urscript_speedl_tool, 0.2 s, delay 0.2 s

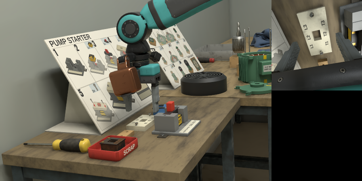R -7 277 1082, 0 100 0, 90 0 -43, 74. Camera 1090, -2 21 98, 100 9 0

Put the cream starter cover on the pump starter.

speedl(in_tool([0.002, -0.001, 0.026, 0.00, 0.00, 0.00]), a=5)
rq_move(84)
